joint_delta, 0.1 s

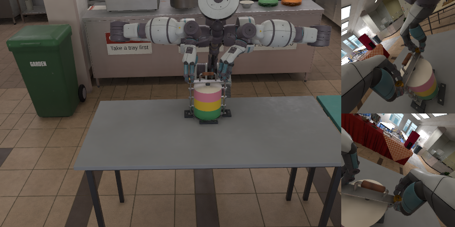R joints 152 54 -94 129 72 -93 88, 653 -174 232, 6 -2 -100, 96 -27 6, 19, tips 18 37 153, 34 75 154, 10 78 154. L joints 142 46 -84 123 80 -66 45, 651 12 231, 7 -7 -100, -78 61 -9, 18, tips 24 -39 153, 34 -79 155, 8 -76 154. Torso joints 282. Camera 2251 -185 1001, -85 -6 -53, -4 100 -4

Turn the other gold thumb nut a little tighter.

R500500500500500498503485t512531489i497488495m499485494 L501499501501500500501485t496468487i497519494m500513494
